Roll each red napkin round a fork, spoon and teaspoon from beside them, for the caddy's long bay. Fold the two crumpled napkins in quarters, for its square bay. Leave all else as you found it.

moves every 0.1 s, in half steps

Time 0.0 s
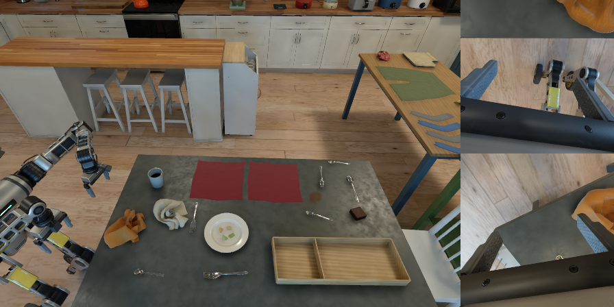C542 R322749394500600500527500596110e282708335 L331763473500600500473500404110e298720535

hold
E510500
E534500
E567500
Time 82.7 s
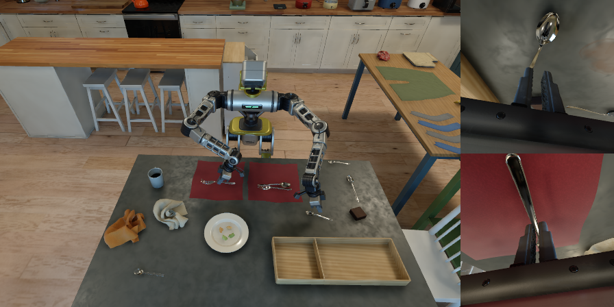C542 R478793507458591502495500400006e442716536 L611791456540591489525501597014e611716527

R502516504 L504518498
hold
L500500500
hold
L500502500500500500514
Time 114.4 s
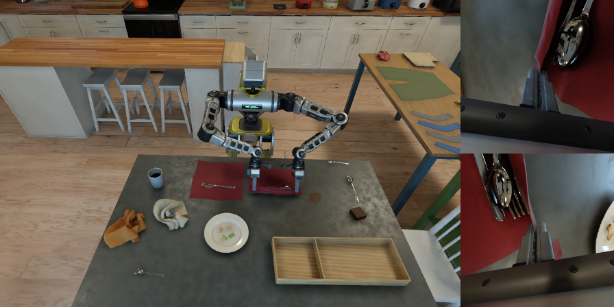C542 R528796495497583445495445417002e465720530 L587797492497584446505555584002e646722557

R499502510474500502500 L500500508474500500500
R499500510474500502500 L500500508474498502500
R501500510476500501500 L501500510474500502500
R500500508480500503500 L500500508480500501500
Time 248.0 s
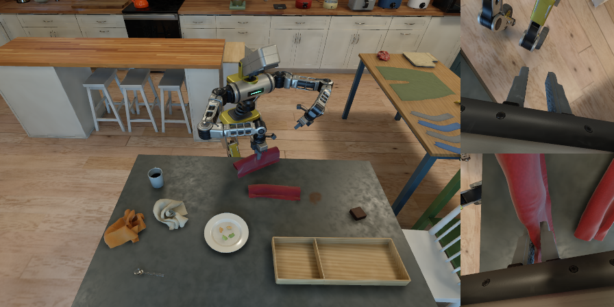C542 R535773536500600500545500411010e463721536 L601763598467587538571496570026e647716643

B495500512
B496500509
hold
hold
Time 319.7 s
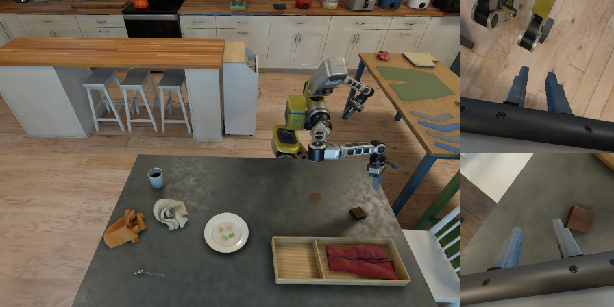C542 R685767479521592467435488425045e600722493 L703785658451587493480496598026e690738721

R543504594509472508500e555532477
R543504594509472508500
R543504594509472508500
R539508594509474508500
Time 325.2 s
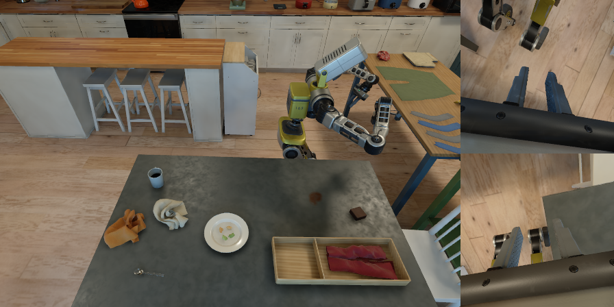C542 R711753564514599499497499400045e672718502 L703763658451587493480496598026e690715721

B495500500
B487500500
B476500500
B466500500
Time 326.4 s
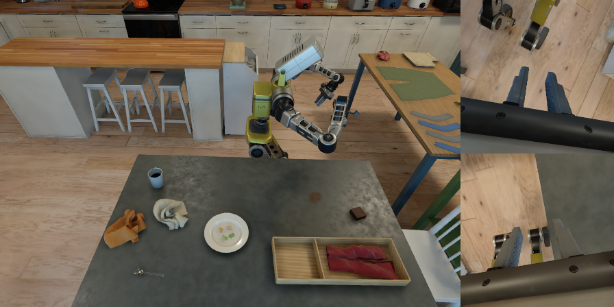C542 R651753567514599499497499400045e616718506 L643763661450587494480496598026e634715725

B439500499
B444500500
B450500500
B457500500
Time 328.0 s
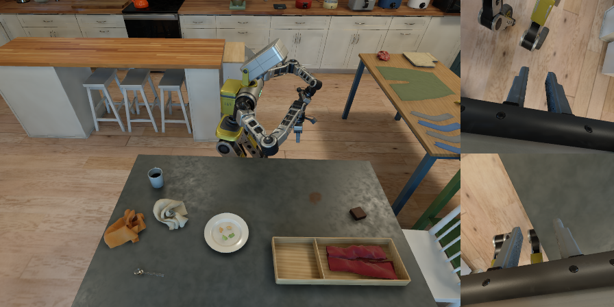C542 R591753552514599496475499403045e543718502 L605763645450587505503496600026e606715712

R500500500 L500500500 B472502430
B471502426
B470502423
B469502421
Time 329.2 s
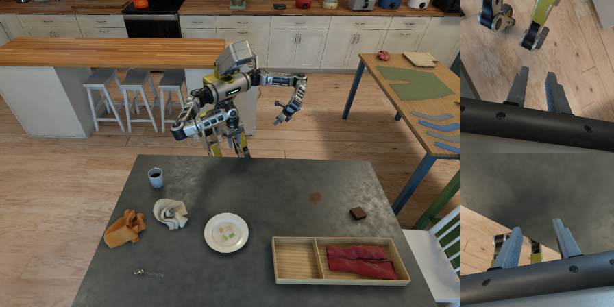C542 R499753541508599488420500439045e429718531 L567763606464587535564496577026e609715657

B484501458
R502500501 L502500501 B487500467
B490500476
B494500485
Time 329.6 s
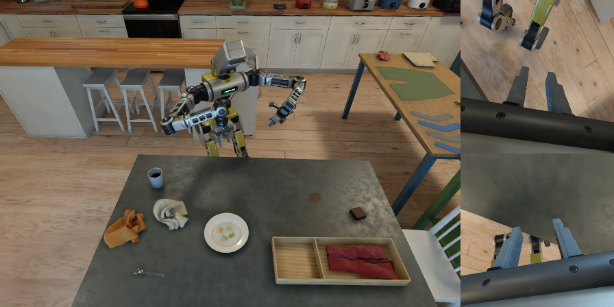C542 R486753545507599488415500447045e414718543 L560762603467587538571496571026e607715649

R503500499 L502500501
hold
hold
hold
hold
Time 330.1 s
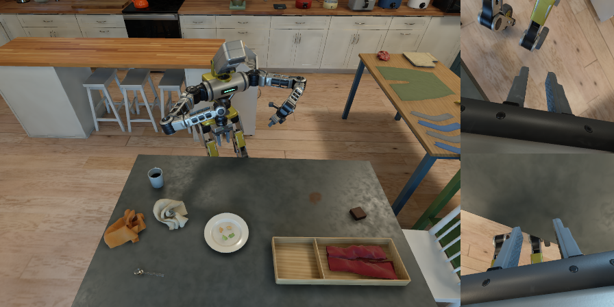C542 R486753545507599488415499448045e413718544 L560762603467587538571496570026e606715648

B502500496
B507500486
B514500472
R499502497 B520499458
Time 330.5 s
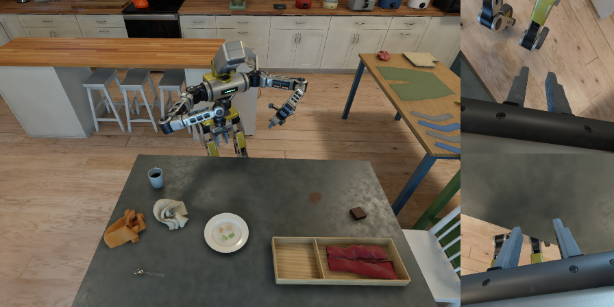C542 R483753542506599487413499451045e410718544 L560762597469587539574496567026e608715640

L499500497 B525499447
R498500499 B530498438
B533498432
B535498428
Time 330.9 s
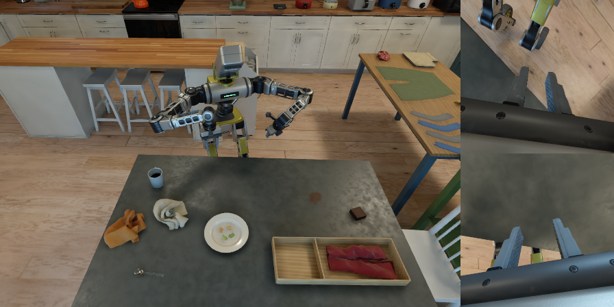C542 R468753532504599486405499468045e396718547 L553762571477587544585496553026e608715605

R498500500 B535498427
B534498429
L498500500 B531498435
B527498442
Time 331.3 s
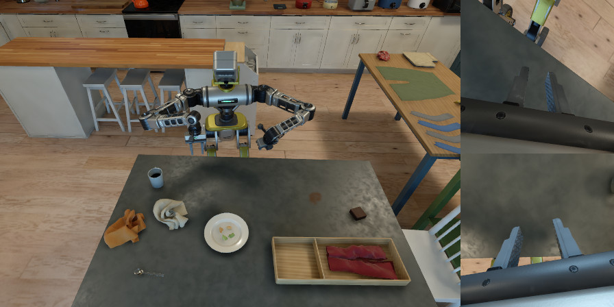C542 R448753523501599486401500489045e382718554 L540762544487587548594496533026e601715565

B523498452
B517499464
R502500500 L502500502 B511500478
B504500491
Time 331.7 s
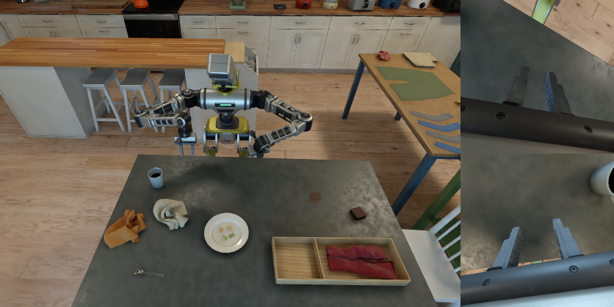C542 R436753521500599486400500501045e374718559 L530762530493587550598496522026e594715544

L502500502
R502500502
hold
hold
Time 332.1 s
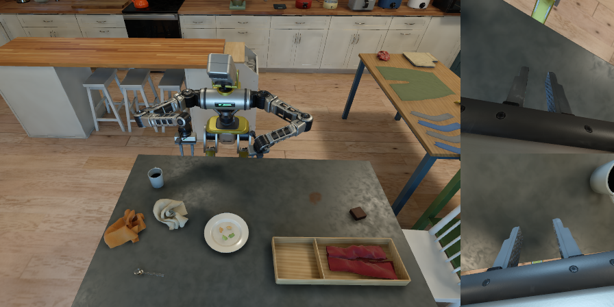C542 R437753521499599486400499501045e374718559 L530762530493587549598496522026e594715544

hold
R500504484
R499510464
R498518446500502500500
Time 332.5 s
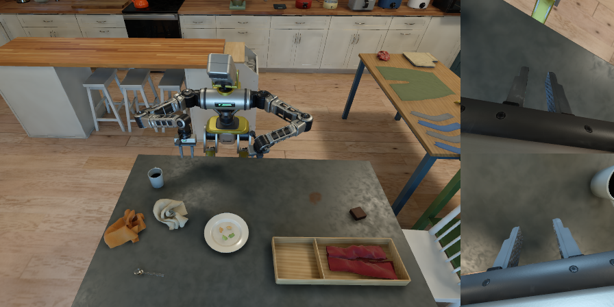C542 R436754517499599486400500501045e375719558 L530762530493587549598496522026e594715544

R496524432
R496526426500504500500
R498528426500508500500
R498532428498510500500
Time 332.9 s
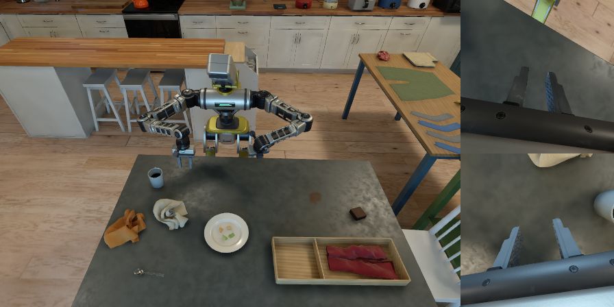C542 R436759504499599487400499504045e381721552 L530762530493587549598496522026e594715544

R498534428498510500500
R498536428500510500500
R498536430498510500500
R498540432498510500500
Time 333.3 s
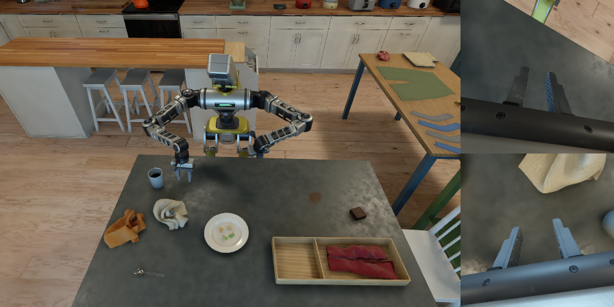C542 R435766488498599487401499512045e388724546 L530762530493587549598496522026e594715544

R499542434498512498500
R499546434498512498500
R499548436498510500500
R500554441498510500500
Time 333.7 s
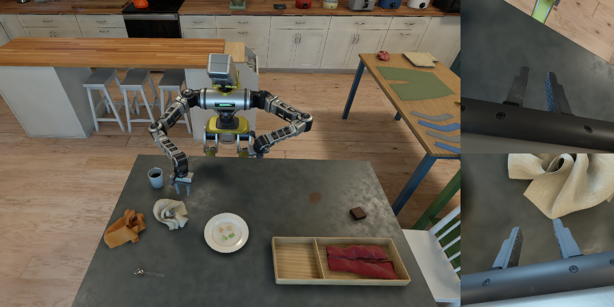C542 R434776473497599487402500520045e398727540 L530762530493587549598496522026e594715544

R499556448500510500500
R499550462
R501536478
R501520490
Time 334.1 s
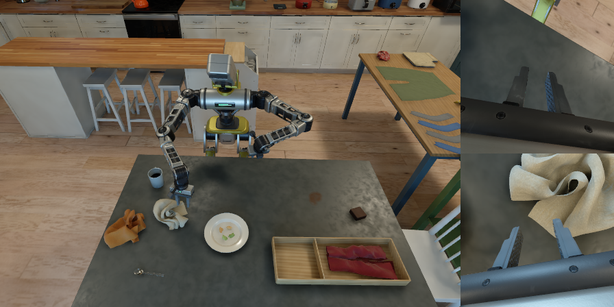C542 R434788463496599488403499525045e408730536 L530763530493587549598496522026e594715544

R499506496
hold
hold
R500506500
R500514498500502500500
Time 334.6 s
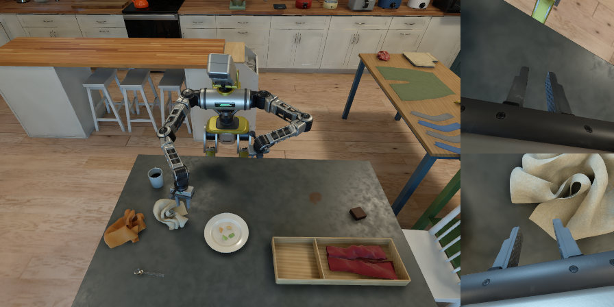C542 R434789463496599487403500525045e409731536 L530762530493587549598496522026e594715544

R500522498500506500500
R498526500500508500500
R498528500500508500500
R498528498500510498500
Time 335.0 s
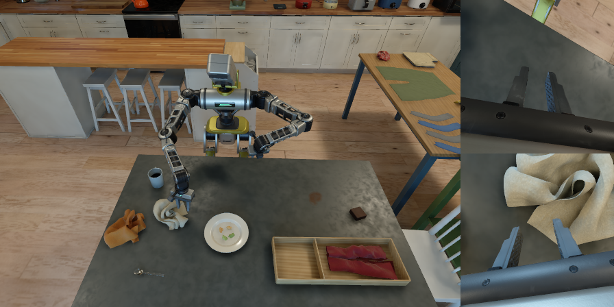C542 R434795462496599487405500530045e410733536 L530762530493587549598496522026e594715544

R498530498500508498500
R500528498502506500500
R500522500500504500500
R500516500500502500500
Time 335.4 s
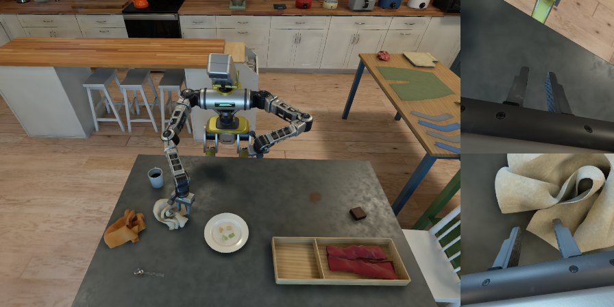C542 R434801462496599488406500535045e413735536 L530763530493587549598496522026e594715544

R498510500
hold
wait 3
R500502500
hold
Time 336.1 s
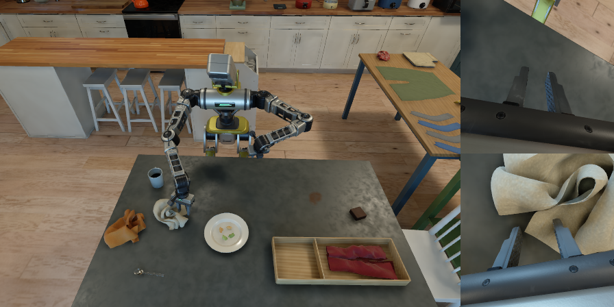C542 R433802462496599488406500535045e413736536 L530762530493587549598496522026e594715544

hold
R502504500
hold
R500504500
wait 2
R500504500500500500497
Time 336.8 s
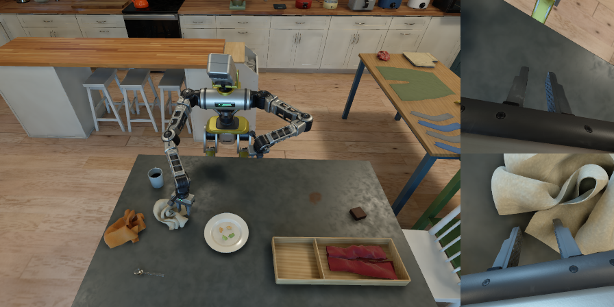C542 R433802462496599488406500535045e414736536 L530762530493587549598496522026e594715544

R498504500500500500496
R496504503
R494504503500500498497
R494504503
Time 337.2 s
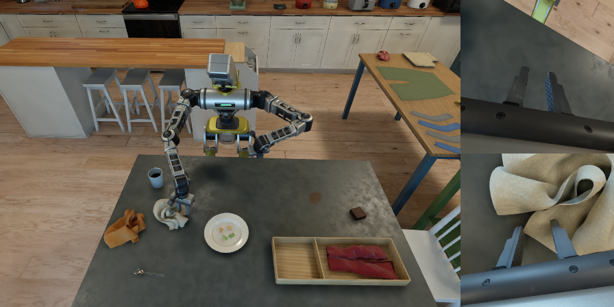C542 R433802462496599488406500535038e413736536 L530762530493587549598496522026e594715544

R494506503500500500497
R492506503
R492506503500500500497
R492506503
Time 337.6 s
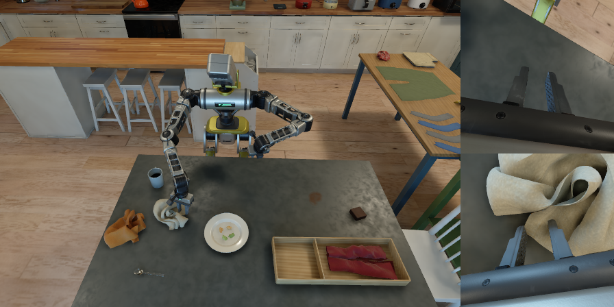C542 R432802463496599488406500535032e412736537 L530762530493587549598496522026e594715544

R494506501500502500497
R494506501
R494506503500500500497
R492506503
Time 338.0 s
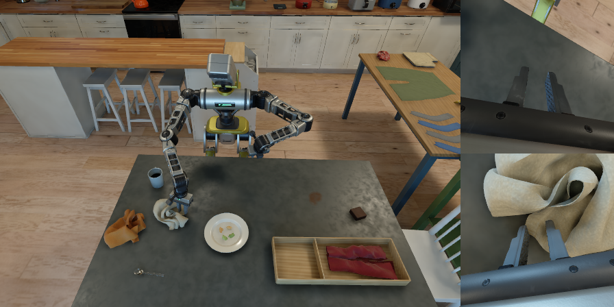C542 R431802463496599488406500535025e411736537 L530762530493587549598496522026e594715544

R492508503502500500497
R492508503
R492508503500500500497
R492508503
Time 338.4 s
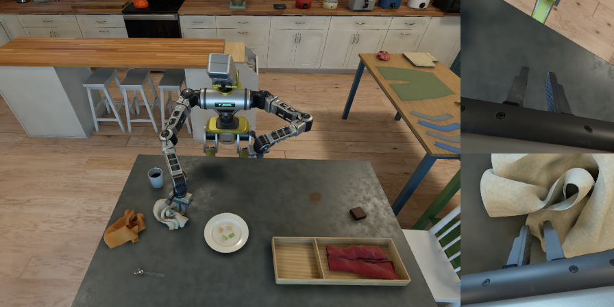C542 R430802463496599488406501535019e410736538 L530762530493587549598496522026e594715544

R492508503500500500497
R492508503
R492508503500502500497
R490508503
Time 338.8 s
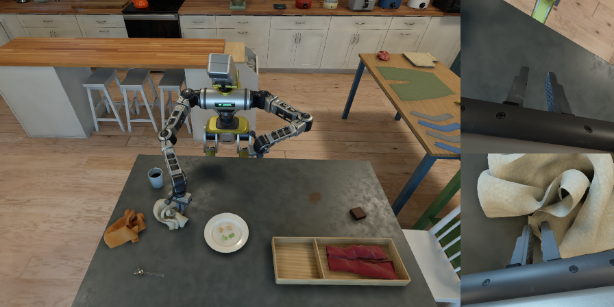C542 R429802464496599487406501535013e409736538 L530762530493587549598496522026e594715544

R492508503502500500497
R492508503
R496508501500500502497
hold
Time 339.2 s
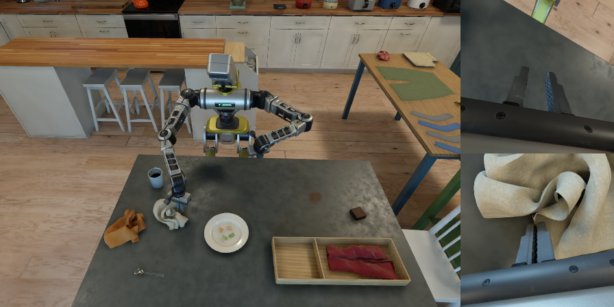C542 R429802464496599488406500535003e408736538 L530762530493587549598496522026e594715544

R498508500500500500497
hold
hold
R498500500
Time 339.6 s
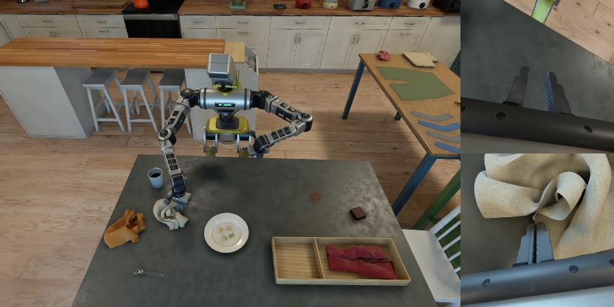C542 R429802464496599488406500535002e408736538 L530762530493587549598496522026e594715544

R498498502
R498484502
R498466500
R500444500
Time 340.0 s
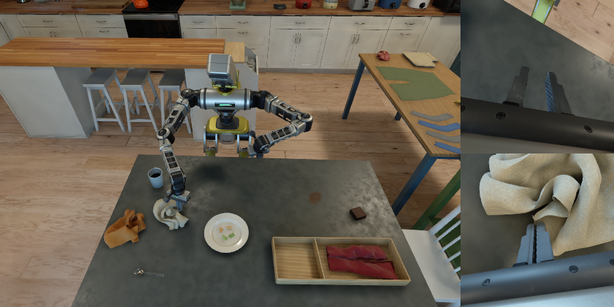C542 R428797464496599488406500535002e406735538 L530762530493587549598496522026e594715544

R502430502
R500424502
R503424504
R505426505500494498500
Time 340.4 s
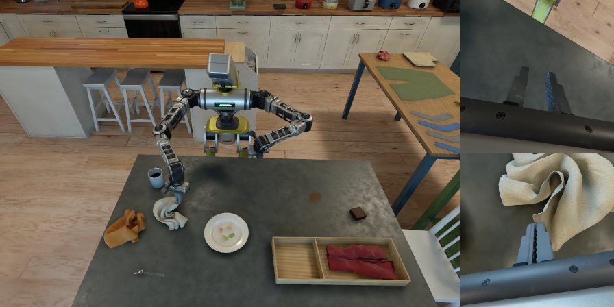C542 R429782465496599487406500535002e403728538 L530762530493587549598496522026e594715544

R505426505498488498500
R505424505495482497500
R507424507493478495500
R507430509491474493500
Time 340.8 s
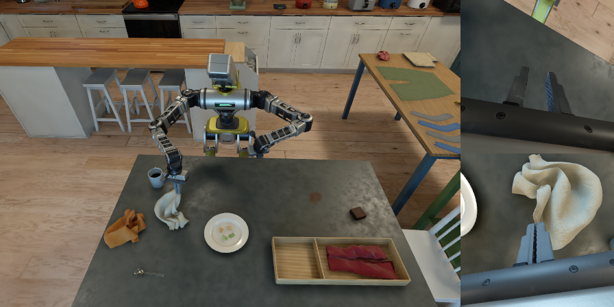C542 R430764466501598483402505520002e398721539 L530762530493587549598496522026e594715544

R507434509491474493500
R509438509491472495500
R512442510491472495500
R510446511491472493500
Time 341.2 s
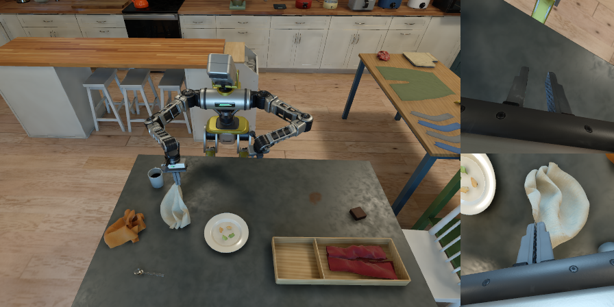C542 R432750469510597477400509499002e393717542 L530762530493587549598496522026e594715544

R510450513493472493500
R510454513493472493500
R512456512491472495500
R512458512491472495500
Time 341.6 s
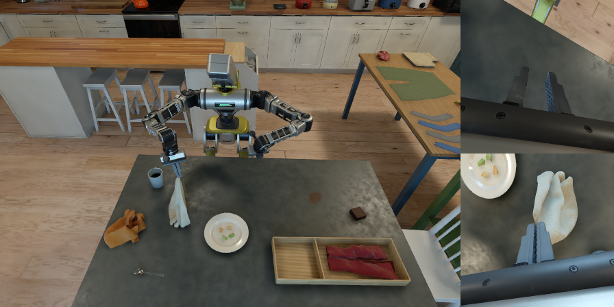C542 R435740471519595474404513477002e390714544 L530762530493587549598496522026e594715544

R512460512491472493500
R514460514491472493500
R514462516491472493500
R512462516491472493500
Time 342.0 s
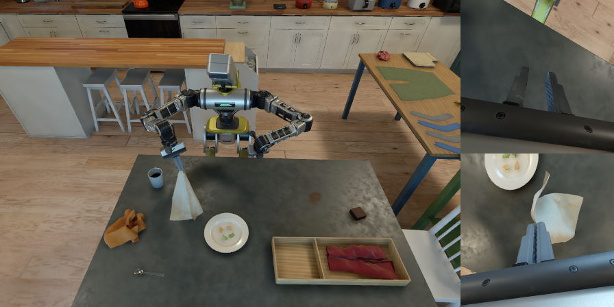C542 R438731475530591472412515456002e388712545 L530762530493587549598496522026e594715544

R512464516491472493500
R514466516491472495500
R515468518493472495500
R515468520493472493500
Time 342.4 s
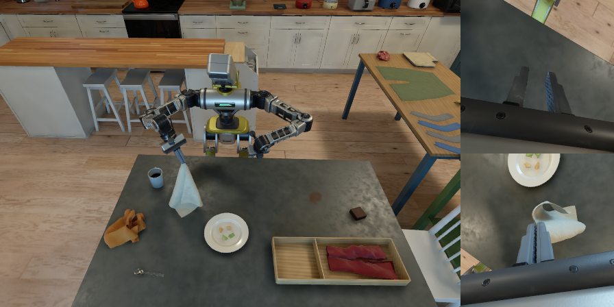C542 R441723479539588474424515437002e387711546 L530762530493587549598496522026e594715544

R515468520491472493500
R517468522491472493500
R517470522491472493500
R517470524491472495500
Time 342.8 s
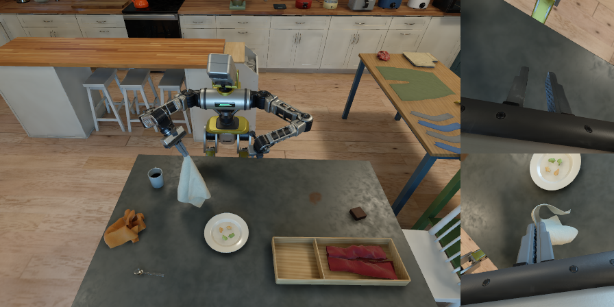C542 R444717483549584477440513421002e386711547 L530762530493587549598496522026e594715544

R518472526491472495500
R522472527491472493500
R522472527491472493500
R523472531491472493500
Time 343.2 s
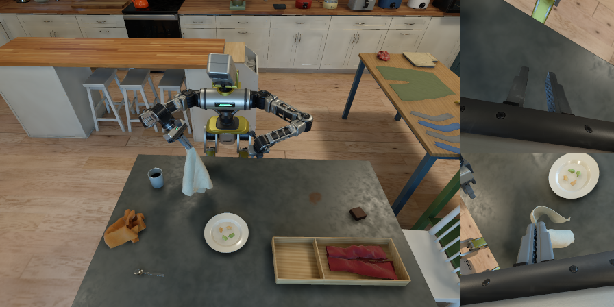C542 R449710489557580482459509409002e386710547 L530762530493587549598496522026e594715544

R523472533491472493500
R525474537491472495500
R528474540493472495500
R533472546491472493500
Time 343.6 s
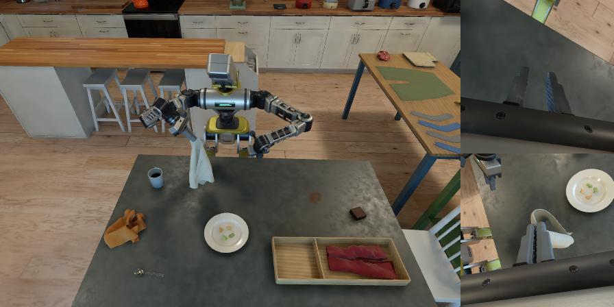C542 R455704498563577490479504402002e387710546 L530762530493587549598496522026e594715544

R535474548491472493500
R532480542493478495500
R525486533497486496500
R513494518500492498500
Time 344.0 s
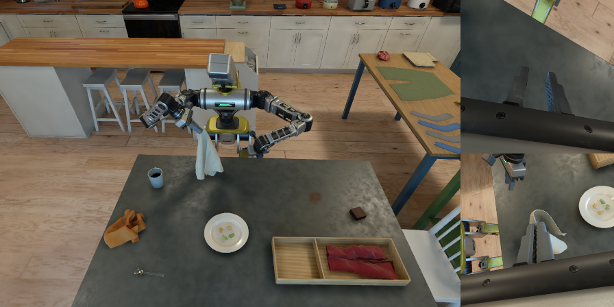C542 R461700506567575496493501400002e388710545 L530762530493587549598496522026e594715544

hold
R500500500500500500500
hold
hold
